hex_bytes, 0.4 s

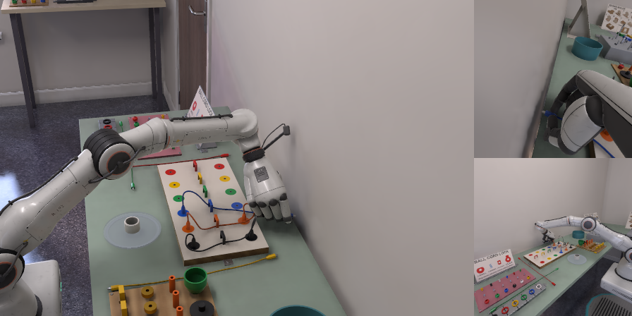R 182 983 1253, 39 92 5, 12 0 -99, 0, tips 24 52 154, 26 78 157, 9 62 93, -14 57 84, -30 58 75. Base. Camera 1002, 2 53 85, 100 -4 0

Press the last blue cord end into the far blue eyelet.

71F6426CC9615D3358FFF80283D7DF80A7C87DB8018147E07FC8107E57FC8057F3800800800
